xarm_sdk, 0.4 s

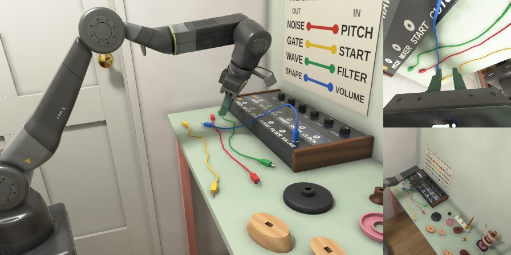R 667 -57 90, -16 39 -91, -79 -60 -12, 25. Base. Camera 199 -816 401, 39 84 -38, 89 -45 -8
arm.set_servo_cartesian([666.8, -56.8, 89.5, -172.3, 24.0, -49.6])
arm.set_gripper_position(191)
base.move(0.0, 0.0, 0.0)

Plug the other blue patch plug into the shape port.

arm.set_servo_cartesian([664.7, 6.1, 61.2, -176.7, 39.3, -61.0])
base.move(0.1, 0.2, 0.0)
